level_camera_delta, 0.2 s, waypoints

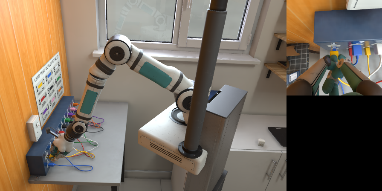R -411 842 869, -61 79 -1, 66 51 55, 17, tips 0 24 107, -23 9 82, 13 12 145, 4 -7 129, -16 -7 145. Base. Camera 944, 3 48 88, 100 -5 0

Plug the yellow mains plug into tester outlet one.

R496500500500500500498t500505493i503498512m483487487r505496493l519511487 B500500500
